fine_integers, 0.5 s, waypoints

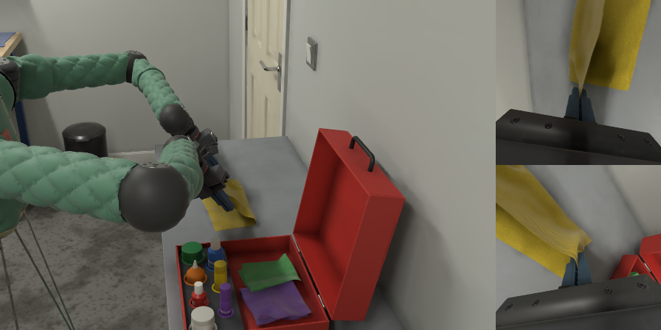R 702 -87 60, 59 0 -81, 71 -47 52, 2. L 701 141 61, 59 0 -81, -81 9 -59, 2. Base. Camera 532 -1376 831, 15 88 -45, 99 -17 1
70212,-8678,6025,23349,13927,7558,173,70098,14098,6106,-17703,19291,-5771,174,0,0,0

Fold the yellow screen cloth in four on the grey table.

69776,-8606,5570,23048,13896,7922,44,69655,14087,5634,-17508,19063,-6059,0,-3,-6,0
